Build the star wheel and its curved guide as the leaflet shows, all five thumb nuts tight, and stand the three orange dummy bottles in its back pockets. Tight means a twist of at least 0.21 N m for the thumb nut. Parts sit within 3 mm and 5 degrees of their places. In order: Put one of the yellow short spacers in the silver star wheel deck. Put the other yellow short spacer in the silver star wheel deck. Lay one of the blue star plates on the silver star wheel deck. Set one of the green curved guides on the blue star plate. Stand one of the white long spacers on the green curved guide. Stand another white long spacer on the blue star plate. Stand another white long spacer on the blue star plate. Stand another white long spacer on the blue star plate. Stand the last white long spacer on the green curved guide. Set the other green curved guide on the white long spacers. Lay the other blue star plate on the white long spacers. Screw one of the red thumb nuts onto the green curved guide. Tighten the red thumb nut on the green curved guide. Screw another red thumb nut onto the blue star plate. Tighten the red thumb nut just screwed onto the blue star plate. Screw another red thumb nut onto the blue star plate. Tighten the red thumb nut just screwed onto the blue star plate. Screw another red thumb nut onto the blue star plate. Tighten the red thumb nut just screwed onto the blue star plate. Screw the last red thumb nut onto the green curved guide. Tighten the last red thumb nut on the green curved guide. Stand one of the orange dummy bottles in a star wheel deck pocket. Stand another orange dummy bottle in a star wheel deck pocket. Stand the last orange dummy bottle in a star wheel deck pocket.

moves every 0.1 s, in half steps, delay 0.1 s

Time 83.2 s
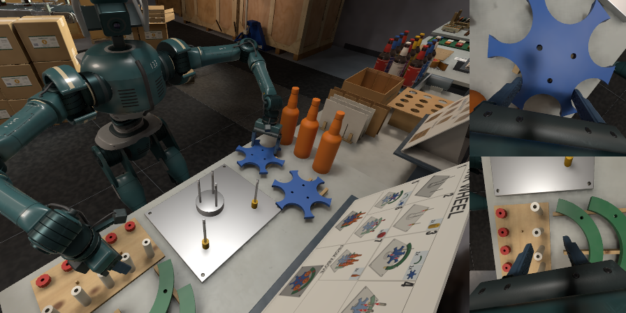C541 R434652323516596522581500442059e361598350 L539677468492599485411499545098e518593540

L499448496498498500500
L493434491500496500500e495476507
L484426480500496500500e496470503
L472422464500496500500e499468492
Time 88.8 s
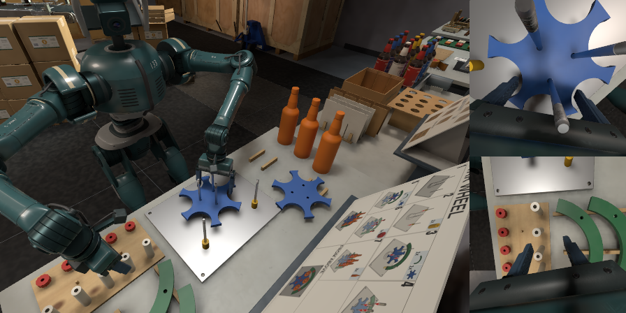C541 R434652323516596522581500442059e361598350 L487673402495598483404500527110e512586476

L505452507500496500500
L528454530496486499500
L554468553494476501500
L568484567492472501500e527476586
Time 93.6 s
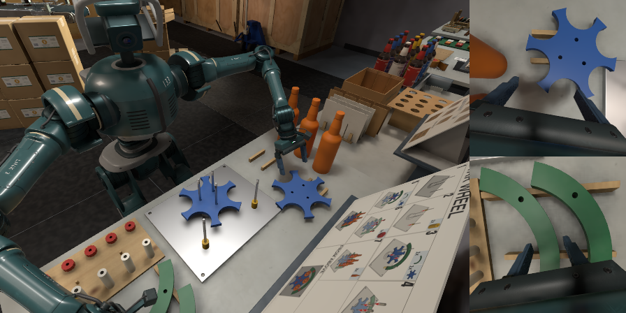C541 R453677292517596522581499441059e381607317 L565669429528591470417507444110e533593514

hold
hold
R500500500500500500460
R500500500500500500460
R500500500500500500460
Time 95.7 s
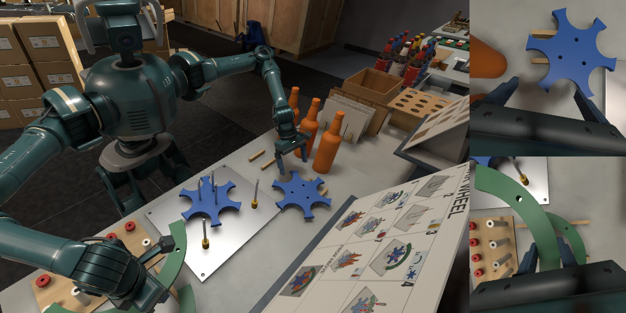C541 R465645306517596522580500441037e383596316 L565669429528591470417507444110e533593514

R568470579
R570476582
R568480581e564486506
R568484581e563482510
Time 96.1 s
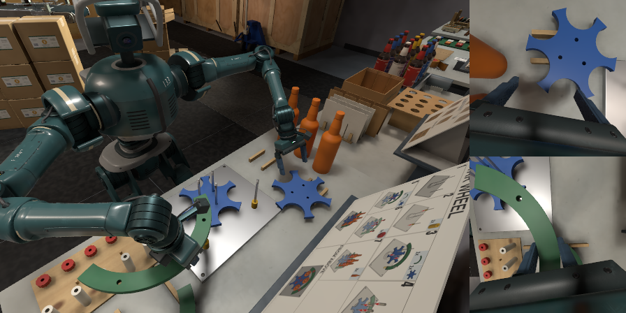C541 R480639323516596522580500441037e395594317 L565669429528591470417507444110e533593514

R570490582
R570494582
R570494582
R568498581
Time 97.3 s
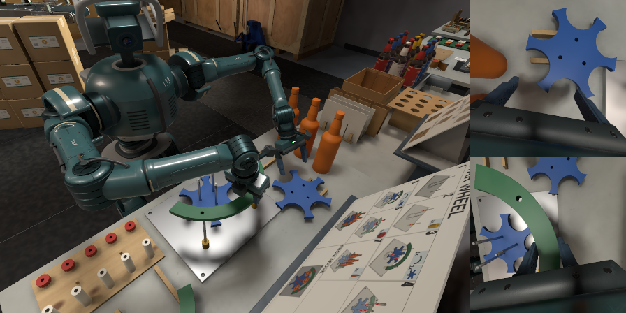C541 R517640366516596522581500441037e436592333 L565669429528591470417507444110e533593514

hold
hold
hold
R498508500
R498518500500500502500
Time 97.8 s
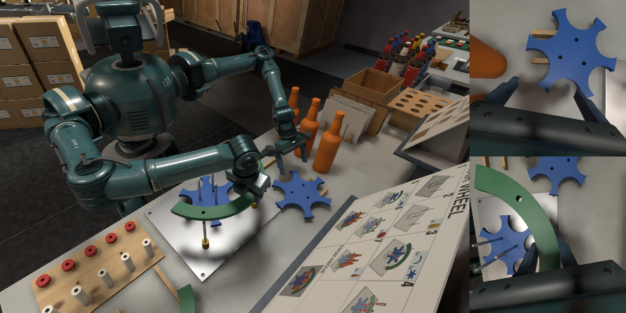C541 R517641367517596522581500441037e436592333 L565669429528591470417507444110e533593514

R498520500
R500516500
R500516500
R500516500e500500500
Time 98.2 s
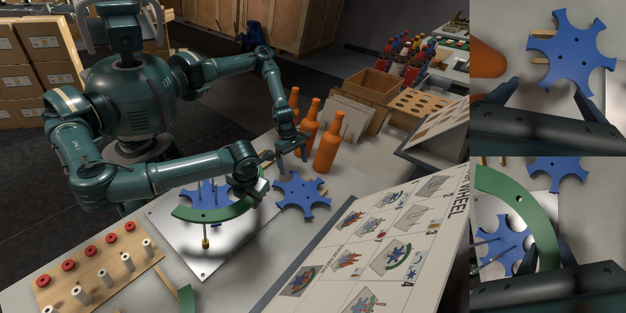C541 R517645367516596522581500441037e436594333 L565669429528591470417507444110e533593514

R500510500
hold
hold
hold
R500514500
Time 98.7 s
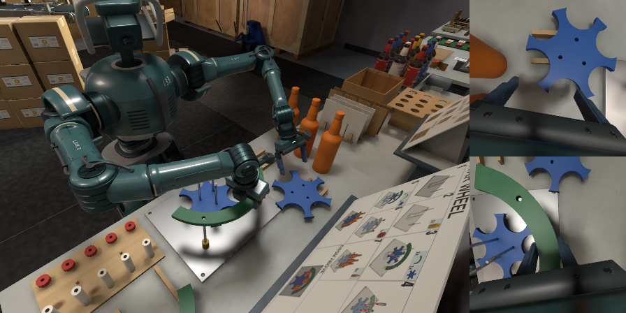C541 R517647367516596522581500441037e436594333 L565669429528591470417507444110e533592514

R500532500
R500550500
R498558500
R500562500
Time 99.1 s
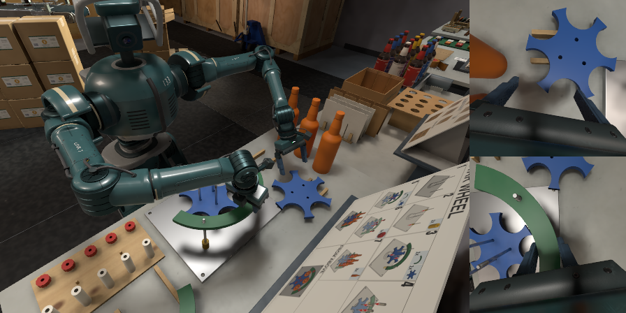C541 R517653367516596522581500441037e437597333 L565669429528591470417507444110e533592514

R500562500
R500562500
R498558500
R498544500
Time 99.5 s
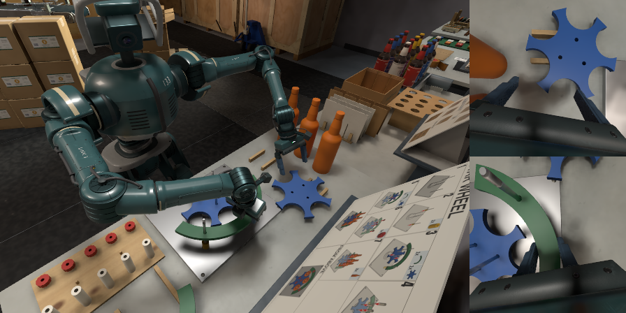C541 R517667367516596522581500441037e437604334 L565669429528591470417507444110e533592514

R500526500
R500510500
hold
hold
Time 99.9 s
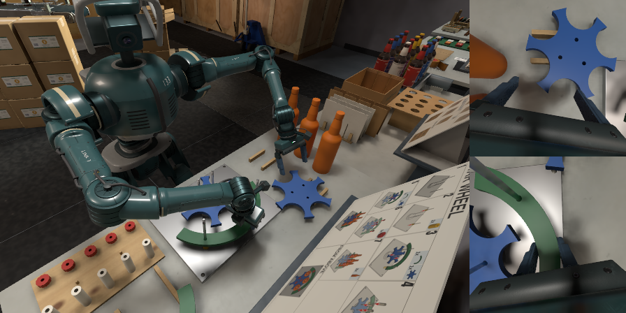C541 R517674367516596522581500441037e437608334 L565669429528591470417507444110e533592514

hold
R500500500500500500523
hold
hold
hold
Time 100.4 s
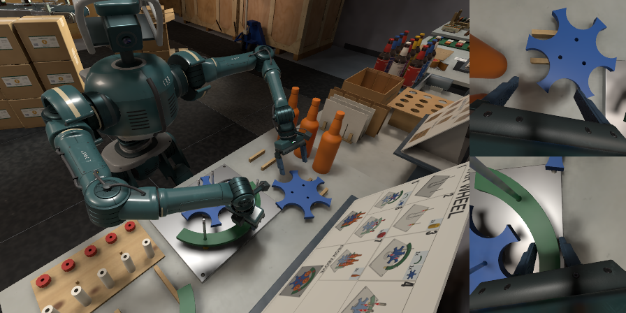C541 R517674367516596522580500441049e437608334 L565669429528591470417507444110e533592514

hold
hold
R500496500
R500472500
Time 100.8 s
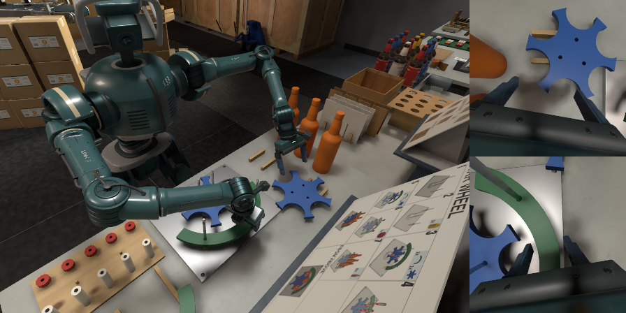C541 R517674367516596522580500441060e437608334 L565669429528591470417507444110e533592514

R498446500498502500500
R489422494496508501500
R477412491495514505500
R460414485495516507500
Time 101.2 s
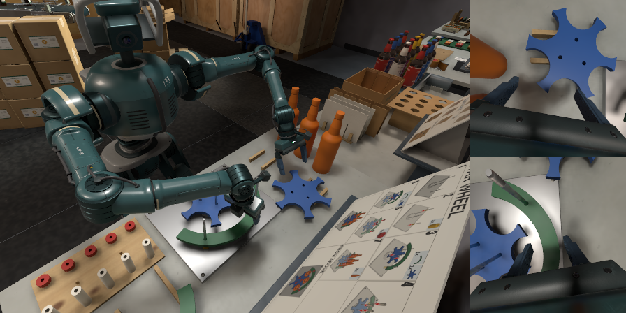C541 R516664367517597520579499439060e436602333 L565669429528591470417507444110e533592514

R442422478493516505500
R427436474493516505500
R417448471495516507500e434458467
R411462468495518507500
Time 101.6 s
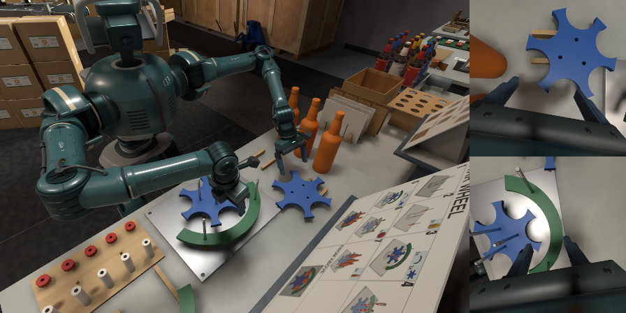C541 R504647363515598514571499429060e427592327 L565669429528591470417507444110e533592514

R407472468495518507500
R403482467495516507500
R401490467495516507500
R401498467495516509500
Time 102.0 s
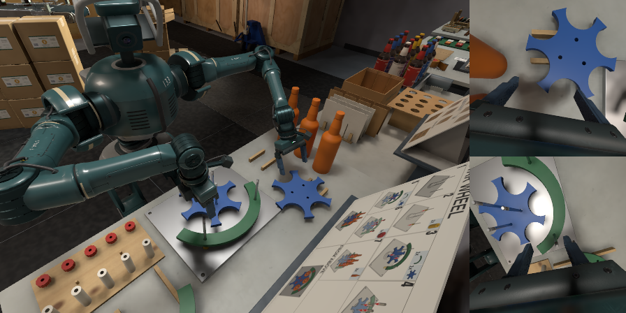C541 R485640356512599508561499421060e410586320 L565669429528591470417507444110e533592514

R401506467497516510500
R401516467497518510500
R403524467497518510500e410508496
R407536470497516508500
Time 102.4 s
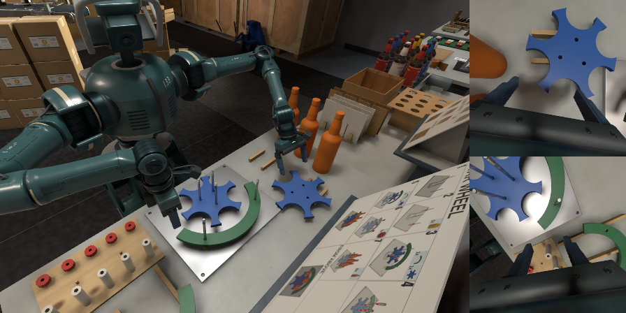C541 R461641348507600503549500413060e391587317 L565669429528591470417507444110e533592514

R415546473497516508500
R436560480497516510500
R459564487497512508500
R481542493497508504500
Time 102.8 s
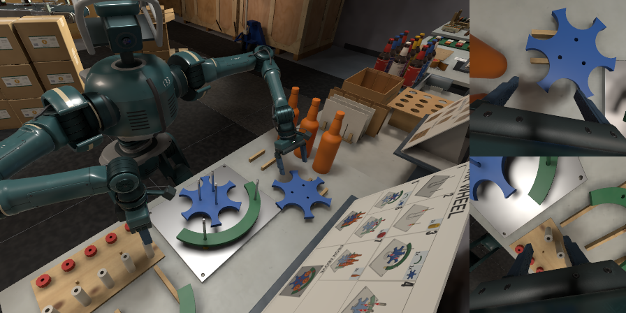C541 R446651343502600501540500408060e374591318 L565669429528591470417507444110e533593514

R492514499
hold
R500500500
R500504498500500500488
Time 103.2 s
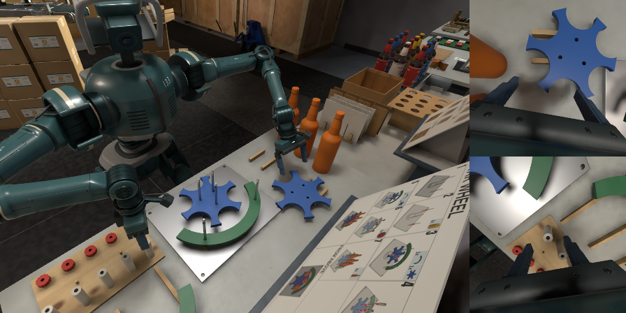C541 R443656343500600500536500407060e372594318 L565669429528591470417507444110e533593514

R502526500
R502550500
R500564500
R500564500500498500500e510518497
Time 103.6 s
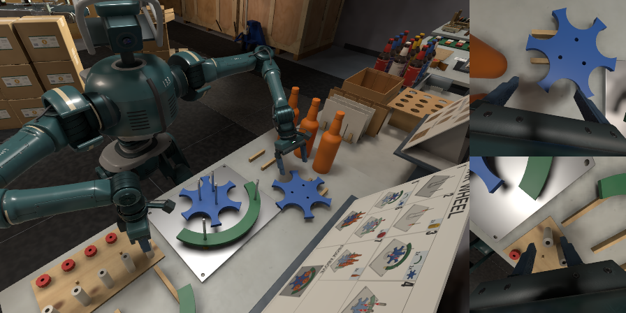C541 R444661342500600500536500407048e373596318 L565669429528591470417507444110e533593514

R500548500e510510497
R500528500
R500514500
hold
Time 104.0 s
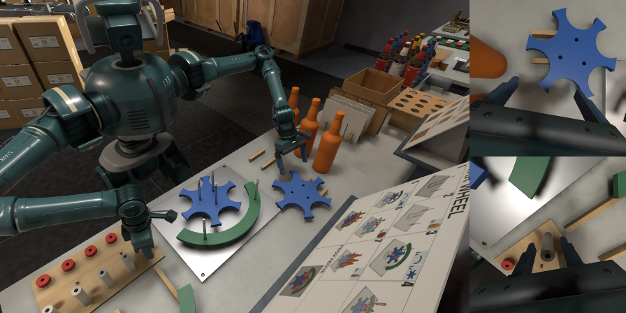C541 R444672342500600500537500407048e375598317 L565669429528591470417507444110e533592514

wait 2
R500498500500500500460
R500498500500500500460
R500500500500500500460
R500500500500500500462
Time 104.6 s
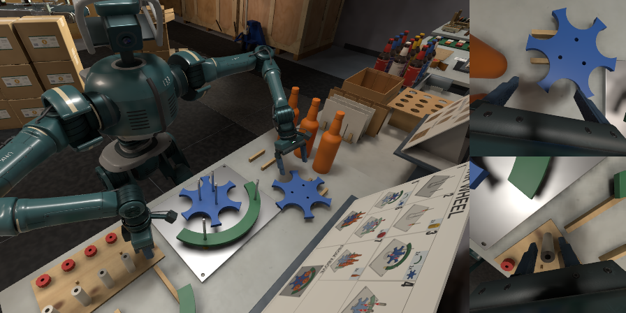C541 R444672342500600500537500407038e375599317 L565669429528591470417507444110e533592514

hold
hold
hold
hold
R502484500
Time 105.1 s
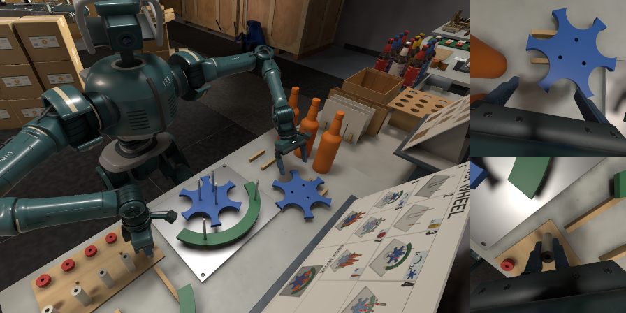C541 R444672342500600500537500407020e375599317 L565669429528591470417507444110e533592514

R504458503
R519438511
R545432526500498500500
R566436539500496502500
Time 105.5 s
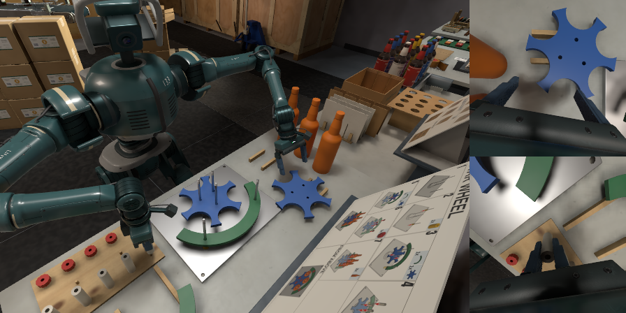C541 R445665343500600500537500407020e376596317 L565669429528591470417507444110e533592514

R577446544500496500500e597466501
R581452547500496500500
R582456549500496500500
R584460549500496500500
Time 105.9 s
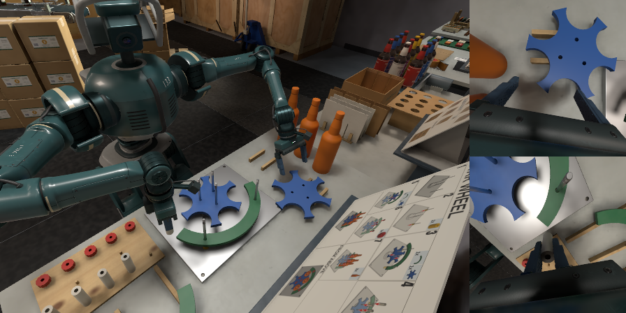C541 R459654351500600500539500408020e395589317 L565669429528591470417507444110e533593514

R584462549500496498500
R586464550500496498500
R586466550
R586468552500496500500
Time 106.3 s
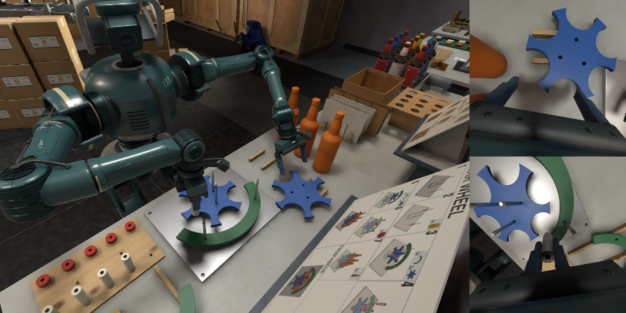C541 R479644363500600500542500409020e416585323 L565669429528591470417507444110e533593514

R588470550e584480553
R588470550500496498500
R588472552500496498500
R588474552500496498500
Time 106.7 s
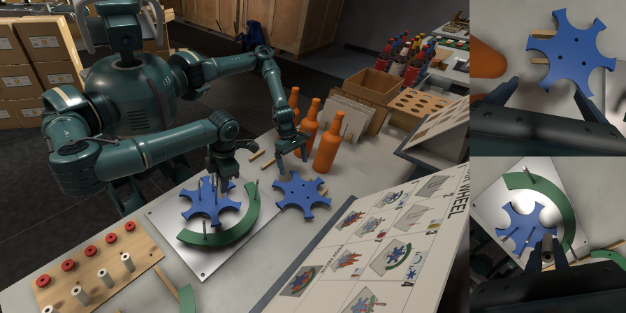C541 R498637374499600500545500410020e435582334 L565669429528591470417507444110e533592514

R588476550500496498500
R584482549500496498500
R579490545498496498500
R558498532
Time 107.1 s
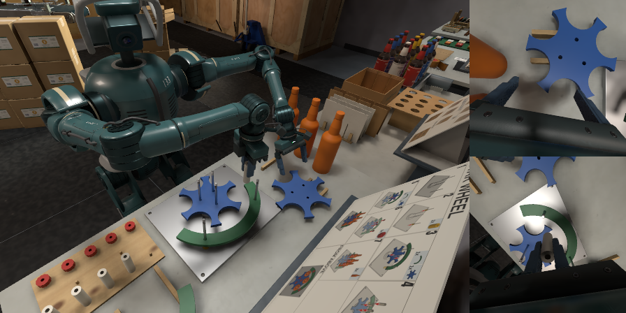C541 R517632385499600500547501412020e450581351 L565669429528591470417507444110e533592514

R526502514
hold
hold
hold
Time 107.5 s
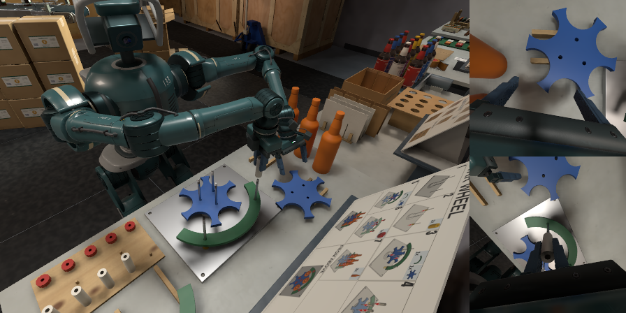C541 R524632390500600499548499412020e456581359 L565669429528591470417507444110e533592514

R502508500
R500518498
R500520498502500500500
R500516500
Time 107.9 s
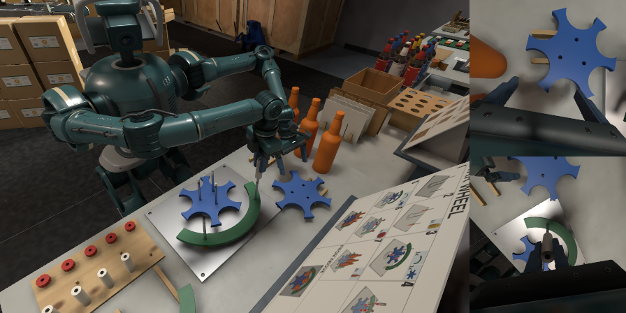C541 R524633389500600499548499412020e456582359 L565669429528591470417507444110e533592514

R500516500
R500518500
R500512500
hold
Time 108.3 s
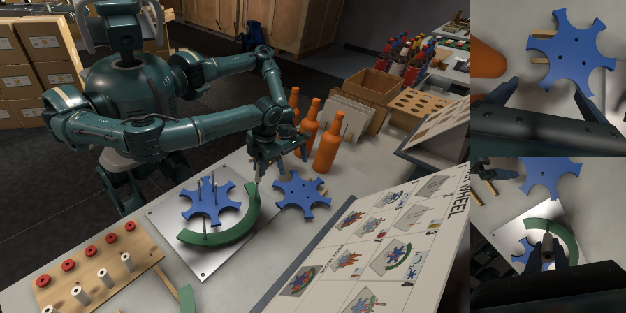C541 R524637389500600500548500412020e456584358 L565669429528591470417507444110e533592514

hold
R500516500
R500534500
R500556500
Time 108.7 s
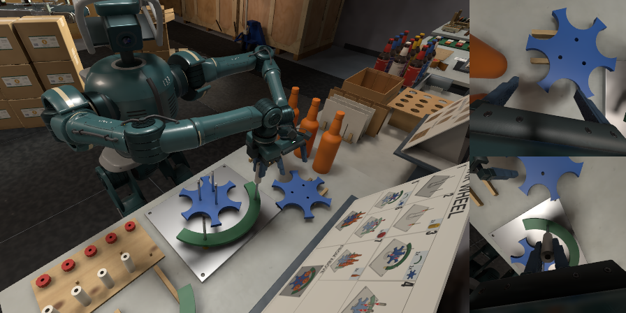C541 R524639389500600500548500412020e456585358 L565669429528591470417507444110e533592514

R500572500
R498582500
R500578500
R500554500
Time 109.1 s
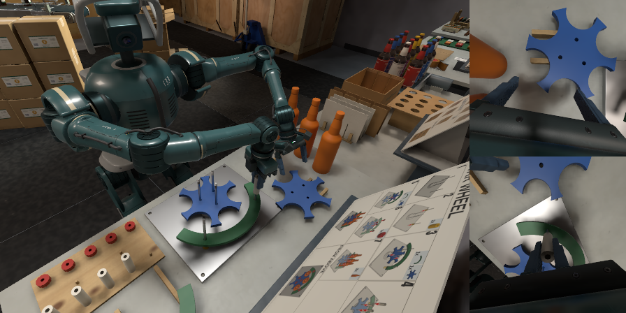C541 R524651389500600500548500412020e457593357 L565669429528591470417507444110e533592514

R500530500
hold
hold
R500502500
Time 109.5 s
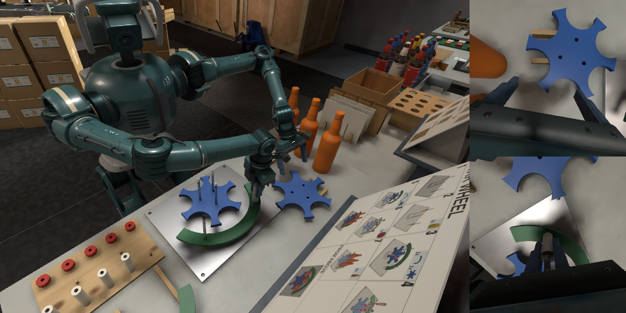C541 R524661389500600500548500412020e457597358 L565669429528591470417507444110e533592514

hold
R500502500500500500528
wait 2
R500500500
hold
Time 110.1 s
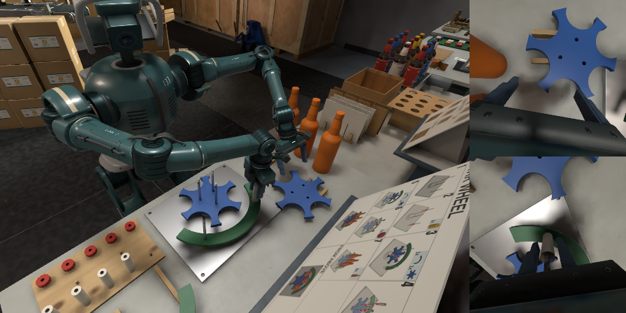C541 R524662389500600500548500412038e457597358 L565669429528591470417507444110e533592514

hold
R500496500
R500472500
R498444498
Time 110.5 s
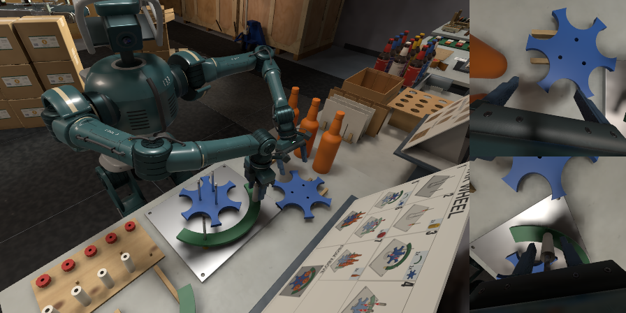C541 R524661389500600500548500412048e457597357 L565669429528591470417507444110e533592514

R485426490
R468424480500502500500
R444440464
R423460454500504500500
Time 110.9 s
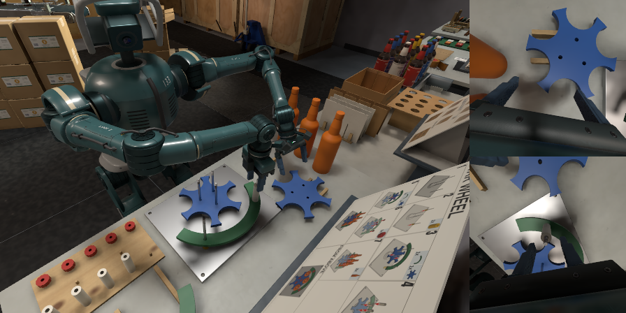C541 R521647387501600500548500412048e454589353 L565669429528591470417507444110e533592514

R414474444
R412482444500504502500
R412488444e422484435
R412492444500504502500e417486441
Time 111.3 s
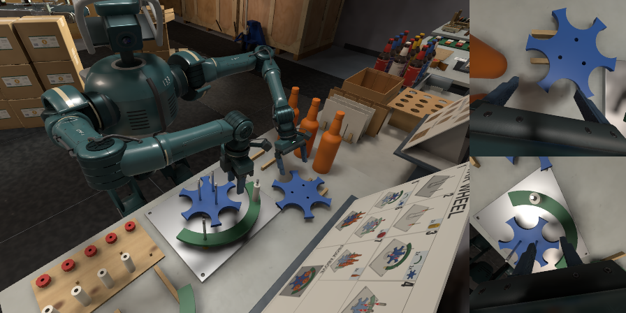C541 R504641376501600500546499411048e439584337 L565669429528591470417507444110e533592514

R412494444
R410498444502504502500
R410500444
R410502444500504502500
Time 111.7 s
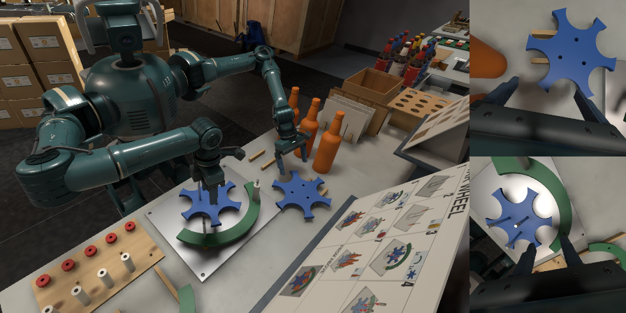C541 R487639366501600500544499410048e420582325 L565669429528591470417507444110e533593514

R412506444
R412508444500504502500
R412510444e393510484
R412514444500504502500
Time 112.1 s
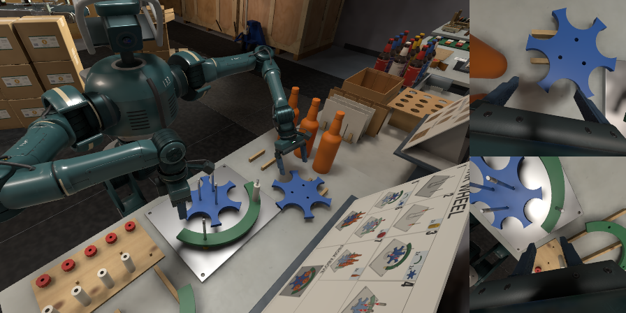C541 R466640353501600500541500409048e399585318 L565669429528591470417507444110e533593514

R412518444
R414524446500502500500
R416532449500504500500
R422540451500504502500
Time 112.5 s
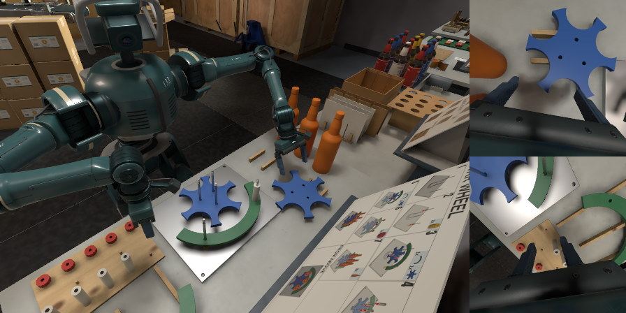C541 R449643342501600500539500408048e375589318 L565669429528591470417507444110e533593514

R439552460
R457558472500502502500
R478538485
hold
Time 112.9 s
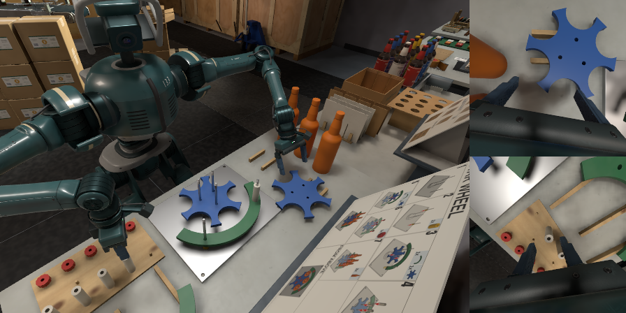C541 R433654332500600500537500407048e359595322 L565669429528591470417507444110e533593514

R500500500
hold
R500504500
R500526500
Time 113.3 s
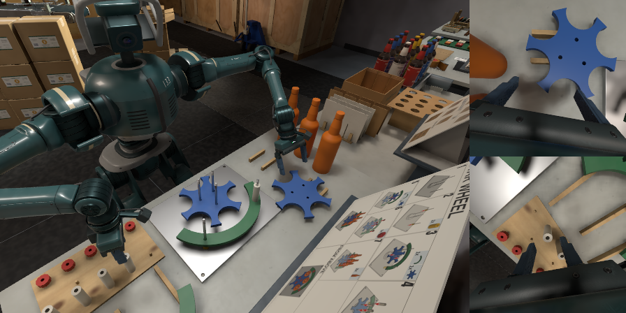C541 R432656332500600500537500407048e358596322 L565669429528591470417507444110e533593514

R502550500
R502564500
R500564500e509510495
R500548502e506506497
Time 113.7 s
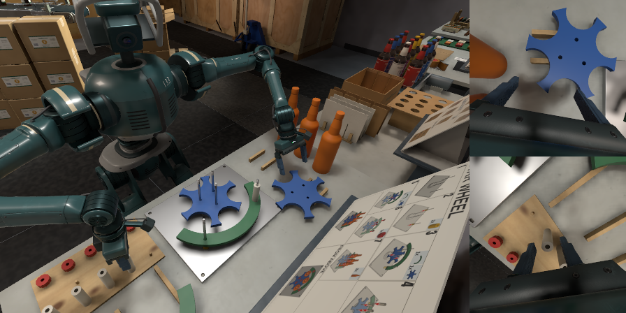C541 R433667331499600500537500407048e359598322 L565669429528591470417507444110e533593514

R500528502e502504498
R500512500
hold
R500500500
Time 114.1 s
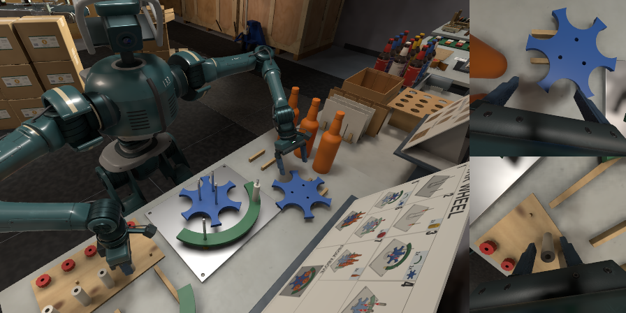C541 R432672332500600500537500407048e360599321 L565669429528591470417507444110e533593514

hold
R500500500500500498460
R500500500500500498460
R500500500500500500460
R500500500500500500462
hold
